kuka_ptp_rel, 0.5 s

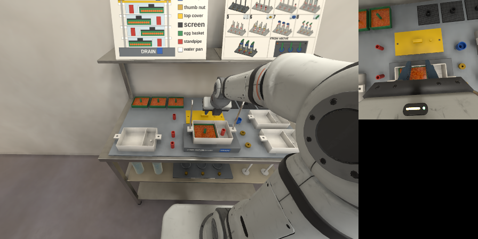R joints -1 -5 126 1 29 0, 510 8 154, 49 1 -87, 1 -100 -1, 37. Torso joints 386. Base. Head 1 43. Camera 6 152 572, 73 2 -68, 2 -100 0

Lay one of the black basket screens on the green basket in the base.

PTP_REL {A1 3.37, A2 16.13, A3 -14.71, A4 2.48, A5 -1.05, A6 -4.97}
GRIP(40.1)
